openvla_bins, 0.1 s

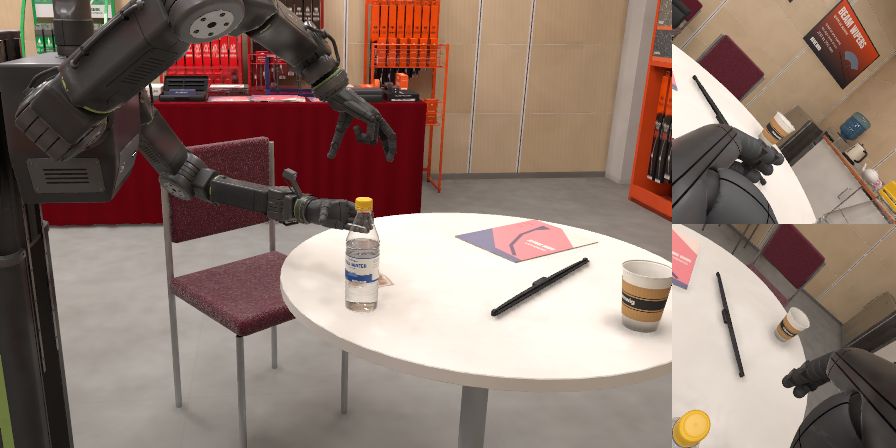R 43 -122 1176, -2 95 31, 100 2 -2, 81, tips 13 -11 103, 20 89 104, 5 90 105, -8 34 56, -18 32 51. L 21 -12 1364, 26 30 -92, -97 7 -25, 81, tips 13 10 103, 18 -89 104, 3 -90 105, -11 -90 102, -24 -88 86. Camera 552, 1 -95 -31

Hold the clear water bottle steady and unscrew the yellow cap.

128 129 130 128 128 128 249 128 132 129 128 122 129 128 123 128 128 128 128 128 128 128 130 135 125 128 128 128 255 128 128 128 128 128 128 128 128 128 128 128 128 128 128 128
